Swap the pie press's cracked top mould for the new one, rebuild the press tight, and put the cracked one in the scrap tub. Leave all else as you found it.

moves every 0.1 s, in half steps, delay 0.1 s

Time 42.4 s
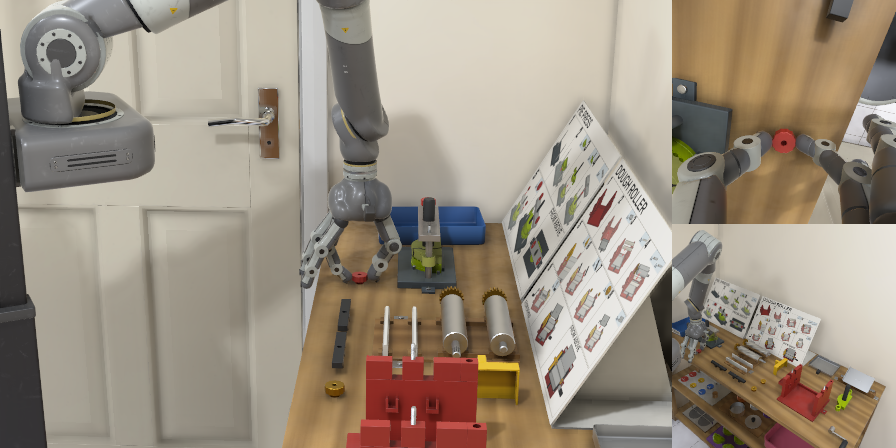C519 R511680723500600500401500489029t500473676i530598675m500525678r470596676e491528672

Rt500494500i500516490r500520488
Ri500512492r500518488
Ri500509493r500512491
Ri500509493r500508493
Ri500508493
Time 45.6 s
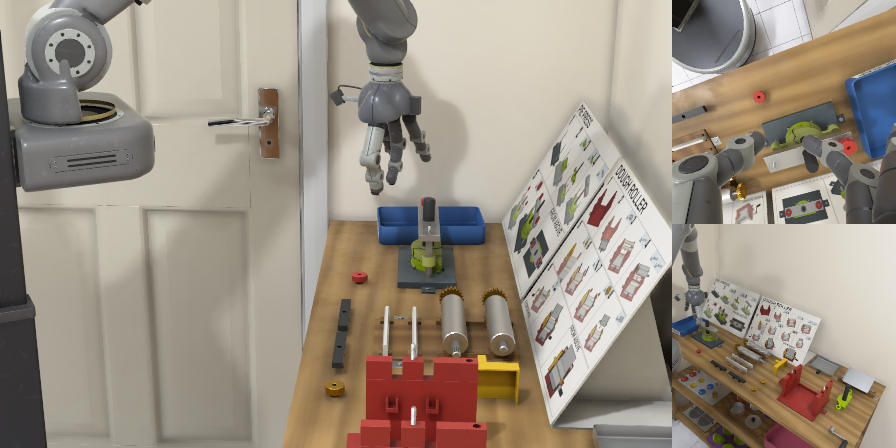C519 R524640735500600500560500580043t500466676i530622659m500532678r470625657e471503687

R518502516501598498500
R520502517500598500500
R519500519500600500500e495512534
R519500519500600500500
R518500516500598500500
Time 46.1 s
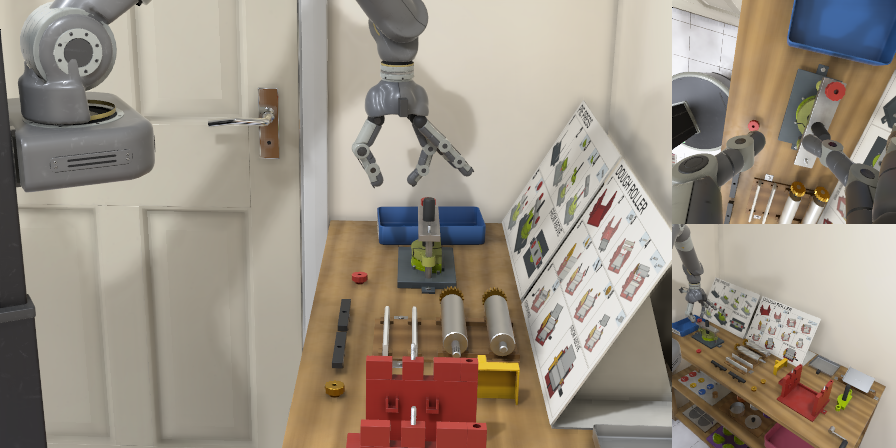C519 R529640740500600500600500496043t500466676i530622659m500532678r470625657e469506697

R517502518501598498500
R517502518501598498500
R517500518500598500500
R519500519500600500500
R519502519500598500500
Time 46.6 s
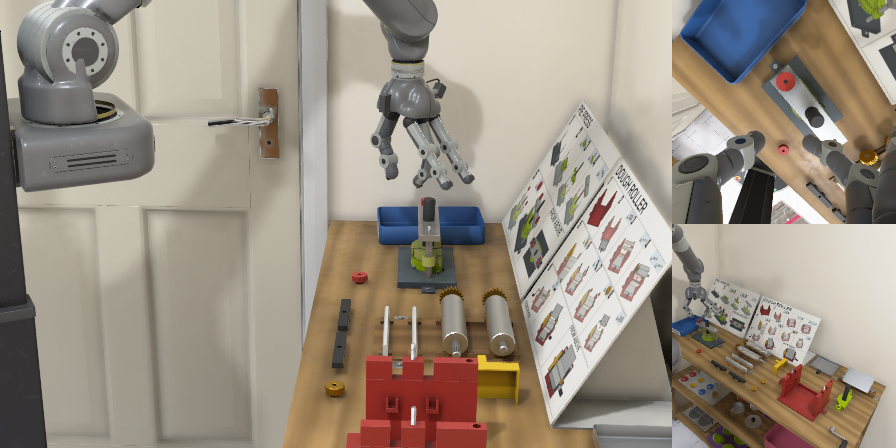C519 R534640745500600500553501415043t500466676i530622659m500532678r470625657e466511708

R518502516498598499500
R518500516499600497500
R517500518501598498500
R519500519501598498500e494526532
R520502517500600500500
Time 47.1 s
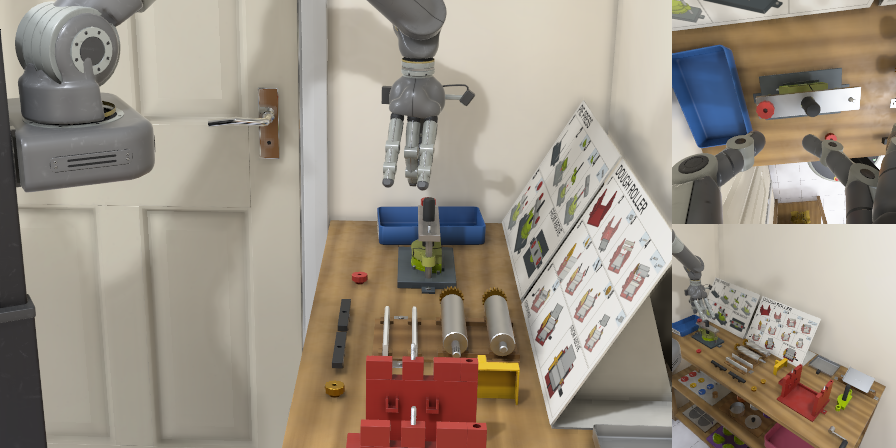C519 R539640750500600500461500408043t500466676i530622659m500532678r470625657e463518719

R518502516500598500500
R517502518500598500500
R516502516500586500500
R513502511501566498500
R508500507501542498500
